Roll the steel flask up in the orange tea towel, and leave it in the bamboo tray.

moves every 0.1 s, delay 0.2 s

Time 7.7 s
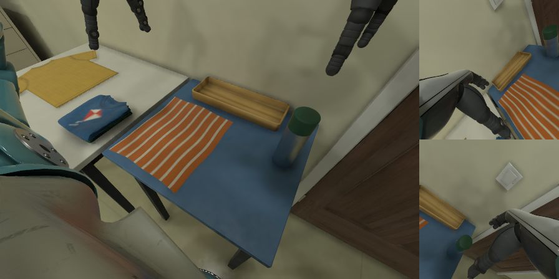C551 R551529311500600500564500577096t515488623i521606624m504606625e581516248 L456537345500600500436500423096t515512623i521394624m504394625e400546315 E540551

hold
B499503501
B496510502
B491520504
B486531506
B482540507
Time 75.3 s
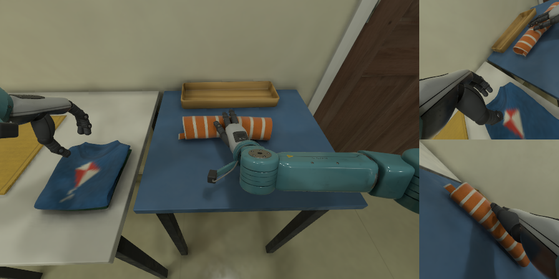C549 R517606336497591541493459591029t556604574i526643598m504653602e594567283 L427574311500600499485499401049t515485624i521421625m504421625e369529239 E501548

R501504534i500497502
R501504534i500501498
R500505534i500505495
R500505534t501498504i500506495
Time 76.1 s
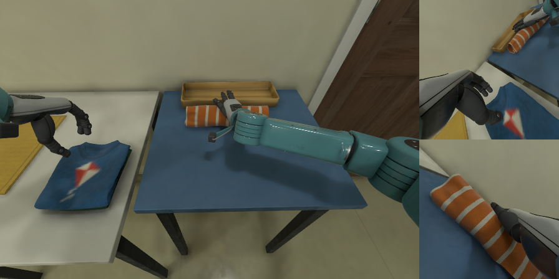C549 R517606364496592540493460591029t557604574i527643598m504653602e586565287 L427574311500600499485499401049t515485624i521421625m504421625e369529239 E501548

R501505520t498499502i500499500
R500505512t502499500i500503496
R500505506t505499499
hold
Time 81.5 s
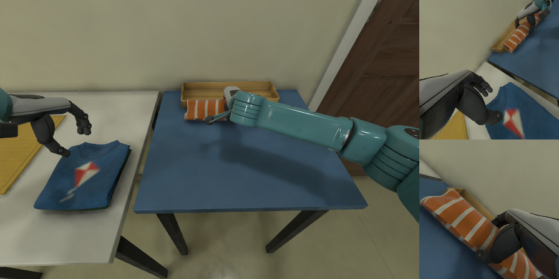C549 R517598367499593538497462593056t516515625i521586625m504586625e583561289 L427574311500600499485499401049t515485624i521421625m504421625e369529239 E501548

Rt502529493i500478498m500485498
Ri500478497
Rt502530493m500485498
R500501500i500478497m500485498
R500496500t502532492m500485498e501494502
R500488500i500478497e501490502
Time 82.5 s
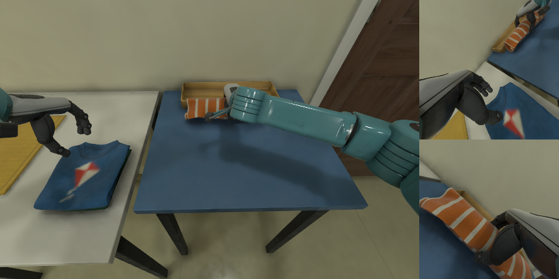C549 R517593367499593537497463593056t516511624i521581625m504581626e583557290 L427574311500600499485499401049t515485624i521421625m504421625e369529239 E501548

R500472522501500500500e489485506
R500483536503501500500m501486497e482489506
R500493547504501500500
R500498551504500500500
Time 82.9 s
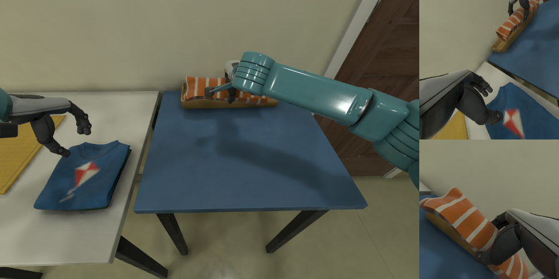C549 R517578371499593538497462593056t516511625i521582625m503581626e582550292 L427574311500600499485499401049t515485624i521421625m504421625e369529239 E501548

R500505548503500500500
R500510541503500500500
R500517528
R500525515502500500500
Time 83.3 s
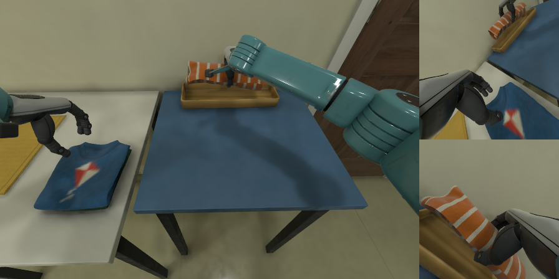C549 R517578391499591541498459591056t516511625i521582625m504582626e568548295 L427574311500600499485499401049t515485624i521421625m504421625e369528239 E501548

R500529504
R500529499
R500525497
R500521496
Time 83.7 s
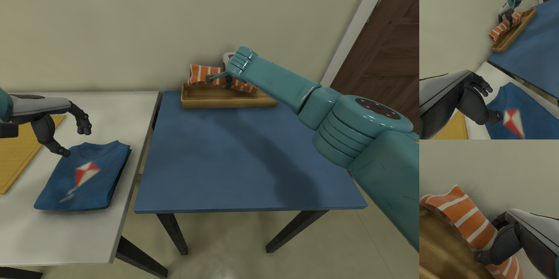C549 R517587399499590543498457590055t516512625i521582625m504582626e558551295 L427574311500600499485499401049t515485624i521421625m504421625e369528239 E501548

R500515497
R500509498
R500504499
R500504499
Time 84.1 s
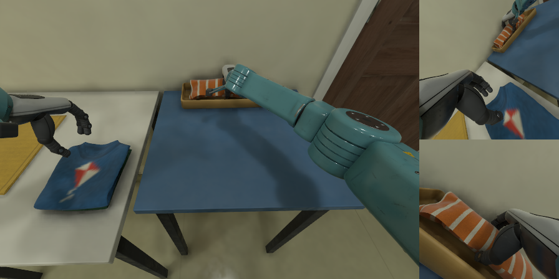C549 R517596398499590543498457590055t515512625i521582625m504582626e558556294 L427574311500600499485499401049t515485624i521421625m504421625e369529239 E501548

hold
hold
hold
hold
hold
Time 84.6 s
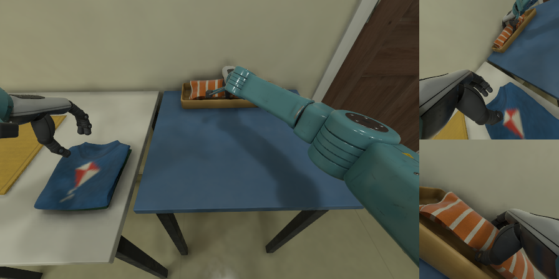C549 R517596398499590544498456590055t515512625i521582625m504582626e558556294 L427574311500600499485499401049t515485624i521421625m504421625e369529239 E501548

hold
hold
hold
hold
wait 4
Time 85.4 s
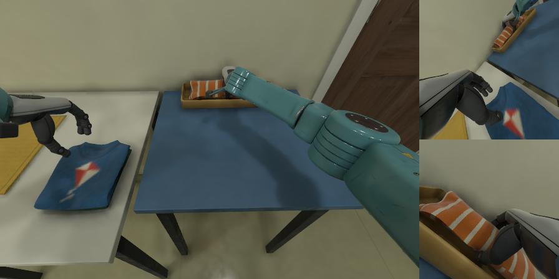C549 R517597398499590543498456590055t515512625i520582625m504583626e558556294 L427574311500600499485499401049t515485624i521421625m504421625e369529239 E501548

hold
hold
R500500500
hold
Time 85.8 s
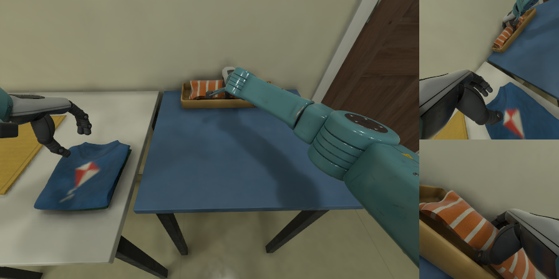C549 R517597398499590543498457590055t516513625i520582625m504582626e558557294 L427574311500600499485499401049t515485624i521421625m504421625e369529239 E501548

hold
hold
hold
hold
hold
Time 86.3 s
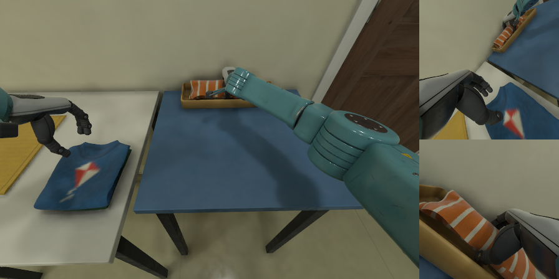C549 R517597398499590543498457590054t516513625i520582625m504582626e558556293 L427574311500600499485499401049t515485624i521421625m504421625e369529239 E501548

hold
hold
R500498501t501532493i500481497m500486497
R500494501t500522497i500487499m500491498
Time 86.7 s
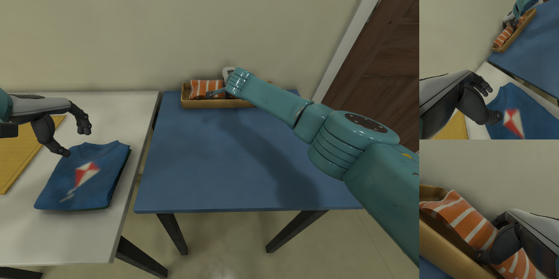C549 R517597398499590543498457590054t516513625i520582625m504582626e558556293 L427574311500600499485499401049t515485624i521421625m504421625e369529239 E501548

R500490499t499502500i501500500m500501499e505493502
R500486495t499499500m500500499e512492502
R500479490t499494499i501506500m500506499e520492502
R501471485t499497500i500503500m500503500e525490502
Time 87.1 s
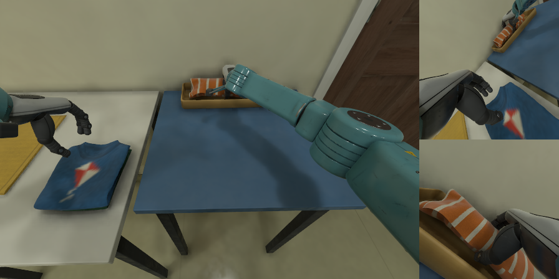C549 R518594398499590543498457590056t516511625i521582625m504583626e558555294 L427574311500600499485499401049t515485624i521421625m504421625e369529239 E501548

R503467479t499493500i500508500m500507500e530489500
R505468473t500498500i500502500m500502500e533489498
R508470466t500494500i500506500m500506500e537490496
R510472461t500497500i500503500m500503500e537491494
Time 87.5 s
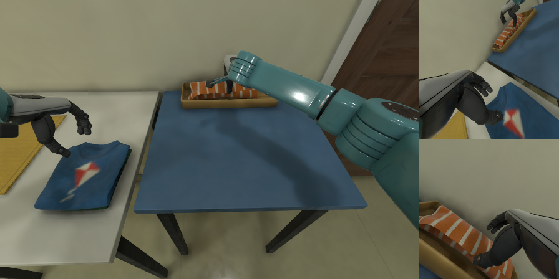C549 R518582391499590544498456590068t515505625i521588625m504588625e569551294 L427574311500600499485499401049t515485624i521421625m504421625e369529239 E501548

R511473459t500492500i500508500m500508500e534491493
R511475460t500498500i500502500m500502500e529491492
R508482469t500494500i500506500m500507500e520492494
R505488480
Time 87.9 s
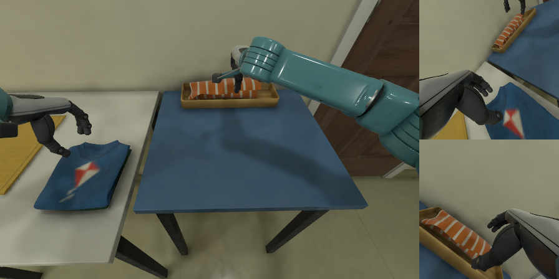C549 R522570374499590544498456590081t515499625i521595626m504594625e584547292 L427574311500600499485499401049t515485624i521421625m504421625e369529239 E501548

R503495491
hold
hold
hold
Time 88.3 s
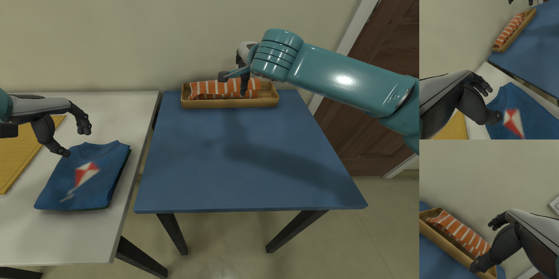C549 R524566367499590544498456590090t515495624i521599625m504599625e590545290 L427574311500600499485499401049t515485624i521421625m504421625e369529239 E501548

hold
hold
hold
hold
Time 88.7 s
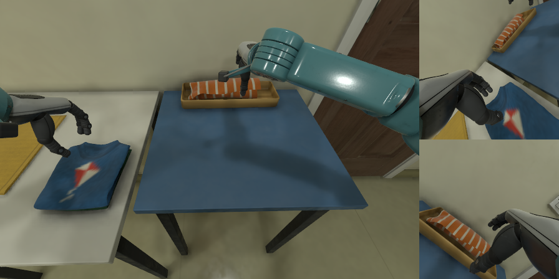C549 R524566367499590543498457590090t515495625i521599625m504599625e590545290 L427574311500600499485499401049t515485624i521421625m504421625e369529239 E501548

hold
hold
hold
hold
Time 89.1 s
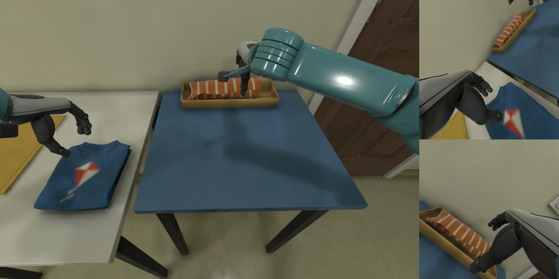C549 R524566367499590543498457590090t515495625i521599625m504599625e590545290 L427574311500600499485499401049t515485624i521421625m504421625e369529239 E501548

done
